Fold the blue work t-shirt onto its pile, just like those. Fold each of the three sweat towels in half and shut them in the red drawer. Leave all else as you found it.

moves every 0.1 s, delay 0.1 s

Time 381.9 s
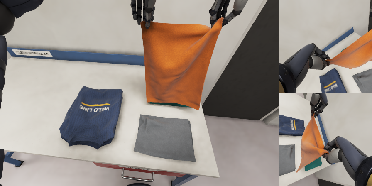C549 R565542354497600503429495571000t515544622i521558625m504556623r487553622l472555609e617536278 L508542360501600505489505401000t516463626i525448626m505449626r487453622l473451609e431518308 E506549

R501499516 L501499517 B483500500
R501500516 L502500516 B484500500
R502500516 L502500516 B484500500
R502500516 L502500516 B484500500
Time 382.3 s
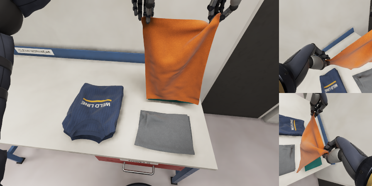C549 R566542361497600504430495571000t515544622i521558625m504556623r487553622l472555609e613534282 L509542368501600505489505401000t516463626i525448626m505449626r487453622l473451609e435519310 E506549

R501500516 L501500515 B484500500
R501500515 L501499514 B484500500
R501499514 L501500514 B485500500
R501499513 L501500514 B486500500
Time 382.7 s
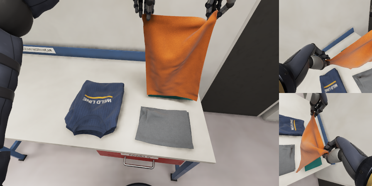C549 R567542368497600504430495571000t515544622i521558625m504556623r487553622l472555609e608533286 L510542374501600505489505401000t516463626i525448626m505449626r487453622l473451609e439520311 E506549

R501500513 L501500514 B487500500
R501501513 L502500513 B487500500
R501500512 L501500512501500500500 B488500500
R501499510 L501499510 B489500500
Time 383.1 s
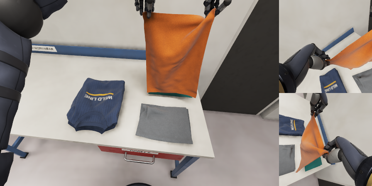C549 R567542374497600504430495571000t515544622i521558625m504556623r487553622l472555609e603532289 L510542380501600505489505401000t516463626i525448626m505449626r487453622l473451609e443521311 E506549

R501499509 L501499509 B490500500
R501500509 L501500509 B490500500
R501500509 L501500509 B491500500
R500500508 L501500507 B492500500
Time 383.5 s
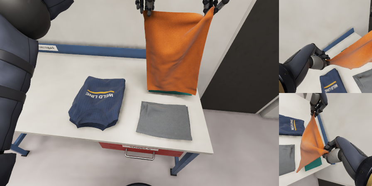C549 R567542378497600504430495571000t515544622i521558625m504556623r487553622l472555609e598531292 L511542384501600505489505401000t516463626i525448626m505449626r487453622l473451609e447522311 E506549

R500499506 L500500506 B494500499
R500500505 L500500505 B495500500
R501500504 L500500504 B496500500
R500500503 L500500503 B497500500
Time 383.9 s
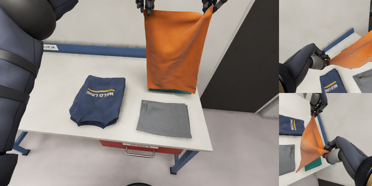C549 R568542380497600504430495571000t515544622i521558625m504556623r487553622l472555609e595530294 L511542387501600505489505401000t516463626i525448626m505449626r487453622l473451609e449522312 E506549

R500499502 L500500502 B498500500
hold
hold
R500500500
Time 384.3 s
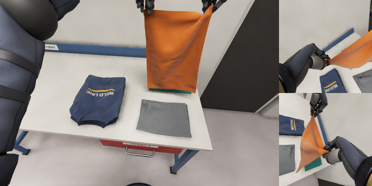C549 R568542381497600504430495571000t515544622i521558625m504556623r487553622l472555609e594530294 L511542387501600505489505401000t516463626i525448626m505449626r487453622l473451609e449522312 E506549

hold
L500499500
hold
hold
hold
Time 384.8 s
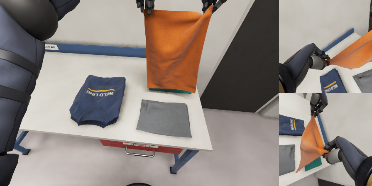C549 R568542381497600504430495571000t515544622i521558625m504556623r487553622l472555609e594530294 L511542387501600505489505401000t516463626i525448626m505449626r487453622l473451609e449522312 E506549

R500502500501500500500 L499503500501500500500
R499506501 L499506501502500500500
R499510501502500500500 L498510501503500500500
R498514501504500500500 L498514501503500500500
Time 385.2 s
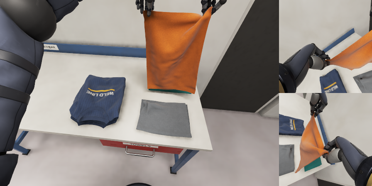C549 R568544381497600505430494571000t515544622i521558625m504556623r487553622l472555609e595531294 L511543388501600507489507401000t516463626i525448626m505449626r487453622l473451609e448523312 E506549

R498516501505500500500 L498516500504500499500
R499517500505500500500 L498517500505500499500
R500516498 L498517498
R499516496502500500500 L499516496501500500500
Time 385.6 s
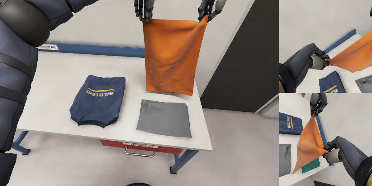C549 R567552381497599512430490570000t515544622i521558625m504556623r487553622l472555609e603539291 L510552388502599514489514402000t516463626i525448626m505449626r487453622l473451609e441528313 E506549

R499516493500500500500 L499516494
R499515490 L499515490499500500500
R499511488499500500500 L498512488
R498508487498499501500 L498508487498500500500e492499499
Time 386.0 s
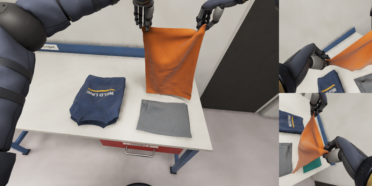C549 R566558377498599512430490570000t515544622i521558625m504556623r487553622l472555609e609543288 L509558384502599513489513402000t516463626i525448626m505449626r487453622l473451609e437531314 E506549

R498506485 L498506485
R498504483498500500500 L498504483498500500500
R499503482e513500488 L498504482
R498504482498500500500 L498503481498500501500
